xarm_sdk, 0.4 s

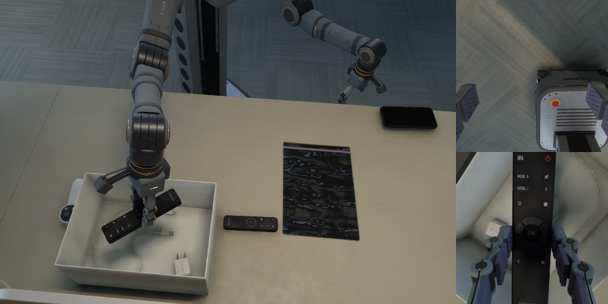R 536 -651 950, 6 -29 -95, -99 13 -10, 40. L 504 218 659, -4 0 -100, 0 -100 0, 106. Camera 908 -733 1704, -41 36 -84, 65 76 1
right.set_servo_cartesian([536.2, -651.2, 949.8, -173.9, -16.4, -99.1])
right.set_gripper_position(322)
left.set_servo_cartesian([503.5, 218.1, 658.7, -179.9, 2.2, 0.0])
left.set_gripper_position(850)

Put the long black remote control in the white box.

right.set_servo_cartesian([543.3, -660.7, 948.8, -173.6, -17.4, -99.9])
right.set_gripper_position(9)
left.set_servo_cartesian([503.1, 218.0, 659.0, -179.9, 2.2, 0.0])
